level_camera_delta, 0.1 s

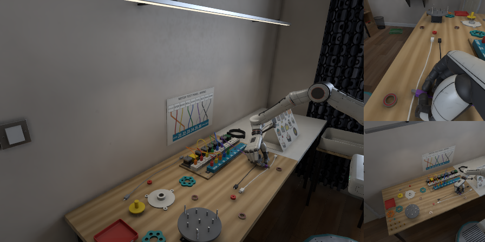R 501 708 1143, 36 84 -41, -75 0 -66, 0, tips 24 51 155, 26 79 158, 9 61 105, -15 58 94, -30 56 85. Base. Camera 717, 0 35 94, 100 -1 0

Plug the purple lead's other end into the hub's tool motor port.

R500500500500500500501t501503498i501496497m500500498r500500497l501500498 B500500500
